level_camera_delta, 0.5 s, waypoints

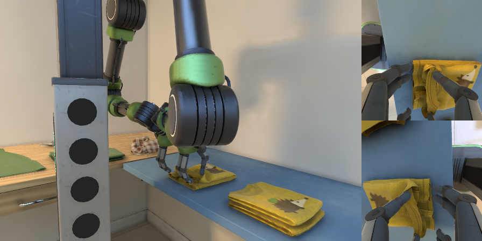R 54 281 785, 17 98 12, -80 21 -56, 43, tips 0 -30 145, 12 29 146, -12 29 146. L -24 281 887, 17 98 12, 80 -21 56, 42, tips 0 30 145, 12 -29 146, -12 -29 146. Base. Camera 1133, 0 12 99, 100 -2 0

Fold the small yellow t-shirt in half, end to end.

R480500486491500513500t500499500i500500500m500500500 L480501486491500513499t500500500i500500500m500500500 B500500500
